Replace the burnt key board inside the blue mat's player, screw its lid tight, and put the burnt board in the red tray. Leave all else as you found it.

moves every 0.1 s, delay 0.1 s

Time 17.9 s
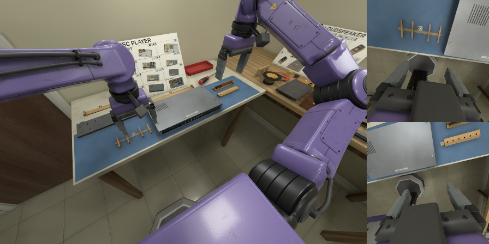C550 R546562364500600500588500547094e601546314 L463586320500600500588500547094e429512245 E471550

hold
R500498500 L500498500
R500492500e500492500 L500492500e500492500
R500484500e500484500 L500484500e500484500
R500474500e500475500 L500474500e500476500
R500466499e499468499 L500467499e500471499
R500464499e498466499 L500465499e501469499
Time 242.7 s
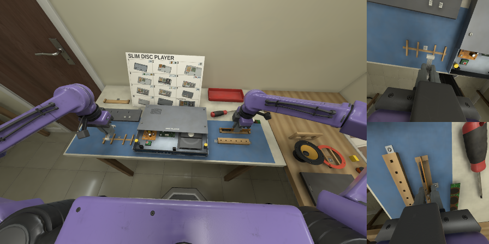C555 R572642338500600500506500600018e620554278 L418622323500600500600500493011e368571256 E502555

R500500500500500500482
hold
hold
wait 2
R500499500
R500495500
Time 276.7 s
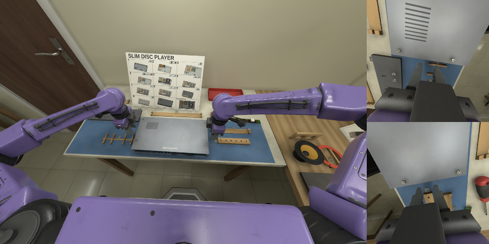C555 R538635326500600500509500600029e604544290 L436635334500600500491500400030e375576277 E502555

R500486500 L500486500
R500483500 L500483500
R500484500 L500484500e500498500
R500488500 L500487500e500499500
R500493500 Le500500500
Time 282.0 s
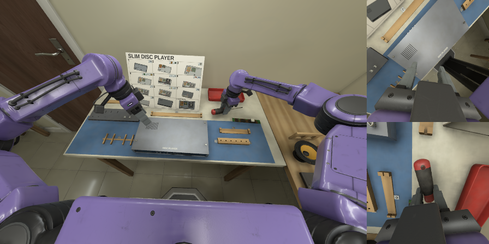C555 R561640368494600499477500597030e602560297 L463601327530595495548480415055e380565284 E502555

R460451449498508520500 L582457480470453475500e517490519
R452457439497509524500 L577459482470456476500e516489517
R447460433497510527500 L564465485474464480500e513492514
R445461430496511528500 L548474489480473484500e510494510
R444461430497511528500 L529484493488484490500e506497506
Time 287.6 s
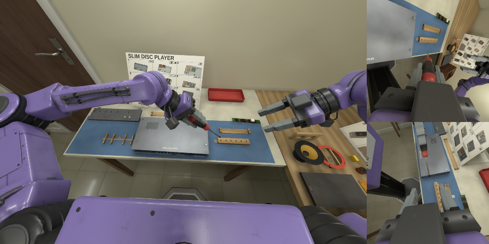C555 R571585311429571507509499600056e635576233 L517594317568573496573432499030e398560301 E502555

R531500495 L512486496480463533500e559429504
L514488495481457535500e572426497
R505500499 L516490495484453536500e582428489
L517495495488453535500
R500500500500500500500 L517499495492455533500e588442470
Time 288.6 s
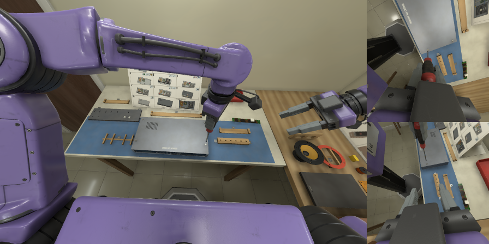C555 R585585309430571506508500600056e634579230 L526592314502600500556499583030e446519292 E502555

hold
hold
hold
hold
hold
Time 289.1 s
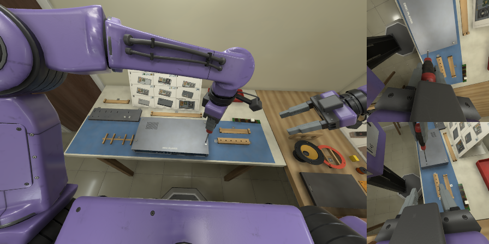C555 R585585309430571506508500600056e634579230 L527593314501600500554499584030e449518290 E502555

L502505499
L504509498e508499497
L504512498e511498496
L503512499e510497494
L501511500
L500510500500504500500
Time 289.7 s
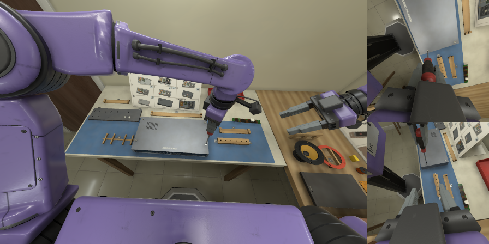C555 R585585309430571506508500600056e634579230 L528597313501600500554500584030e451518289 E502555

L500507500500525500500
L500504499500549500500e491517521
L500503499500570500500e486526529
L500503499500580500500e484532534
L500503500499584500500
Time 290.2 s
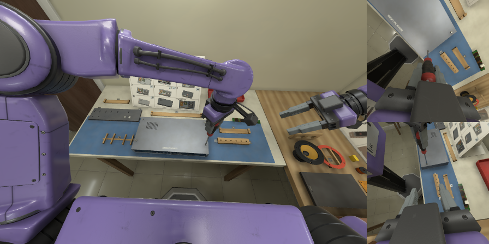C555 R585585309430571506508500600056e634579230 L528598313500600501587499550030e450520293 E502555

L499503500499585500500e487538532
L499503500499586500500
L499503500499586500500e490542528
L499503500499586500500e492543526
L499503500499586500500
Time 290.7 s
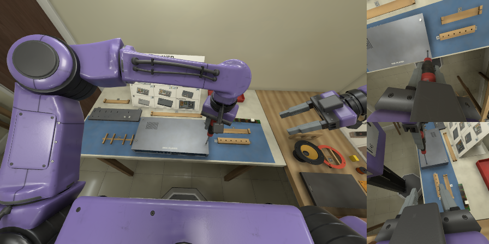C555 R585585309430571506508500600056e634579230 L528598313500600501583501444030e445533304 E502555

L499503500499587500500e496544521
L499503500500587500500e498545519
L499503500500586500500
L499503501499586500500e501545514
L499503501499586500500e503544511
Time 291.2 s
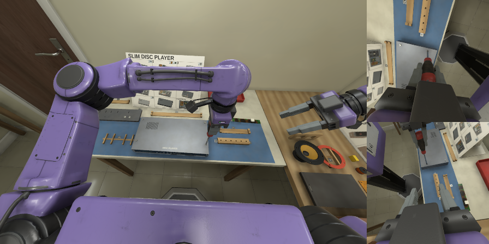C555 R585585309430571506508500600056e634579230 L528599313500600501486501401030e444549312 E502555

Re499498500 L499503501499586500500e505546509
L499503501499586500500e506545507
L499503501500587500500
L499503501500587499500
L500502501499587499500e506531502
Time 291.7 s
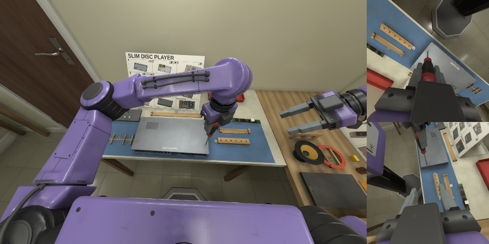C555 R585584309430571506508500600056e634578230 L528598313499600501405500470030e446563315 E502555

Re500496499 L500502502499586499500e504520501
L501502501499582500500e502512500
L501502501499561500500
L501502500500537500500
hold
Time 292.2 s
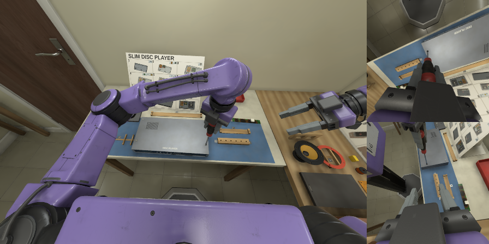C555 R585585309430571506508500600056e634578229 L528599314500600501424499565030e448571315 E502555

hold
L500502500499502499500
hold
hold
L499498500
L499495500499496499500
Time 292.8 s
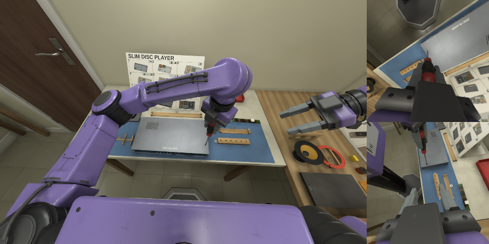C555 R585585309430571506508500600056e634578229 L528599314500600501430499572030e449571315 E502555

L499494499499475499500
L499495498499451499500e492473499
L499497498500431500500e490464497
L500499499500420500500e491463496
L501499499500416500500
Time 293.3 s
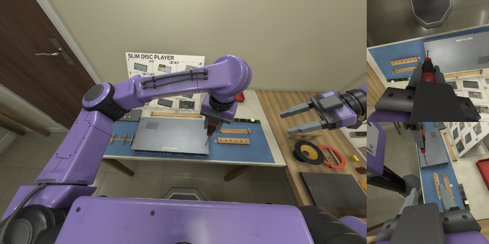C555 R585585309430571506508500600056e634578229 L527597313500600500405500531030e446565315 E502555

L501499500500415500500e494458491
L501499499500415500500
L501499500500415500500e497460487
L501499500500414499500
L501499501500414499500e501462484
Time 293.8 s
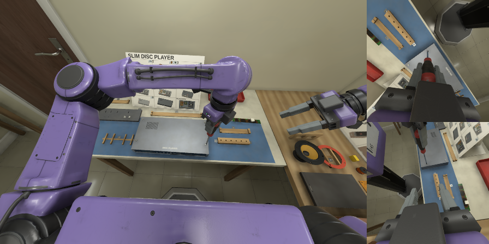C555 R585585309430571506508500600056e634578229 L528597313500600500430500429030e444549312 E502555

L501499501500414499500
L501499501499415499500e505462480
L501499501499415500500e507462477
L501499502499414500500e509464476
R500500500 L500499502500414500500
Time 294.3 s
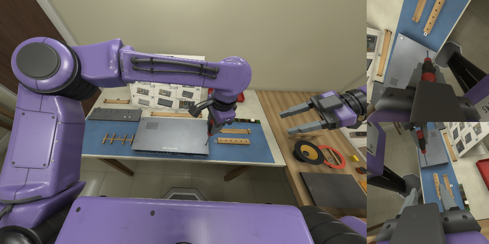C555 R585585309430571506508500600056e634578229 L528597313500600500534500406030e445534305 E502555

L500499502500414500500e512466471
L500499502500415500500
L499499502500415500500e515471468
L499499502500414500500
L498499502500414500500e518474465
